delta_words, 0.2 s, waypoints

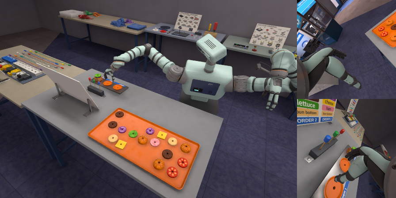R -281 672 1124, -2 100 1, -86 -2 52, 63, tips 12 2 105, 18 77 105, 3 77 105. L 569 451 602, 0 100 0, 28 0 96, 81, tips 13 10 103, 18 -89 104, 3 -90 105. Base. Camera 782, 2 61 80, 100 -4 0

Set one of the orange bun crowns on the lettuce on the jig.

R right 33 down 3 near 46 tipright 1 open 1t500500500i500501500m500500500 L right 0 B500500500
